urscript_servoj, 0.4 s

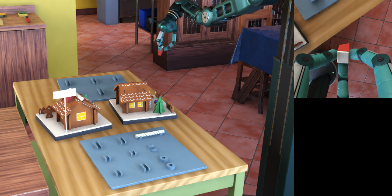R joints 75 58 44 49 -106 78, 329 -528 222, 20 -7 -98, -80 -59 -11, 18, tips 0 -18 152, 17 10 152, -12 7 150. Torso joints 716. Base. Camera 920 1559 783, -22 -91 -36, -97 23 2
servoj([1.3117, 1.0116, 0.7715, 0.8551, -1.8564, 1.3573])
rq_move(224)
set_thumb([0.000, -0.018, 0.152])
set_index([0.017, 0.010, 0.152])
set_middle([-0.012, 0.007, 0.150])
set_torso([0.716])
set_base([0.000, 0.000, 0.0000])

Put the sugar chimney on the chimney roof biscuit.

servoj([1.2878, 0.9837, 0.8304, 0.8536, -1.8749, 1.3868])
rq_move(251)
set_thumb([0.000, -0.015, 0.151])
set_index([0.011, 0.006, 0.150])
set_base([0.000, 0.000, -0.0002])
